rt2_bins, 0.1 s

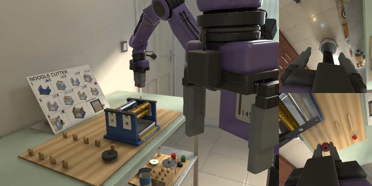R 153 -663 194, 0 -1 -100, 26 -97 1, 28. L 461 158 318, 0 0 -100, 0 -100 0, 94. Base. Camera 673 350 456, -44 -86 -26, -89 46 -4

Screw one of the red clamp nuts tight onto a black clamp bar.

0 135 142 126 128 128 128 255 128 128 128 128 128 128 0 128 128 128
